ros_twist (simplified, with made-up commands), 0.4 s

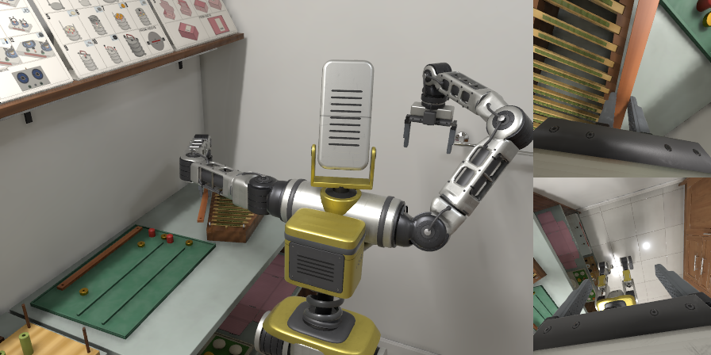R 376 -148 434, 0 0 -100, 0 -100 0, 110. L 385 644 104, -1 0 -100, -46 89 0, 21. Base. Camera -1030 -328 960, 81 41 -42, 44 -90 -1

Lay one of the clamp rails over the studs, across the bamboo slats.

right_twist: {linear: {x: 0.000, y: 0.000, z: 0.000}, angular: {x: 0.00, y: 0.00, z: 0.00}}
right_gripper: {position: 0.110}
left_twist: {linear: {x: 0.074, y: -0.022, z: -0.034}, angular: {x: 0.01, y: -0.01, z: 0.01}}
left_gripper: {position: 0.000}
cmd_vel: {linear: {x: 0.000, y: 0.000}, angular: {z: 0.000}}
